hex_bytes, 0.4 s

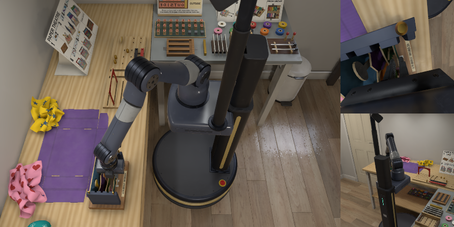R -247 1219 493, -2 100 0, 100 2 -2, 12. Base. Camera 1293, 0 83 56, 100 0 0

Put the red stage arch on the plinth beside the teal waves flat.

8017FF798800800800E63800800800
